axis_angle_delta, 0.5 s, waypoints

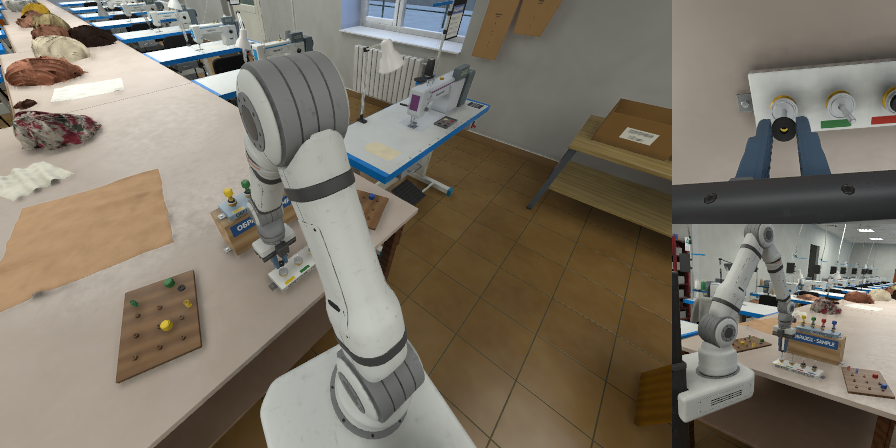R 466 60 91, 0 0 -100, 30 -95 0, 20. Base. Camera -5 113 730, 61 -32 -73, -46 -89 0

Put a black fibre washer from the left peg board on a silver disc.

position: 0.0 0.0 -0.7; gripper: 0.9
base: 0.0 0.0 0.0
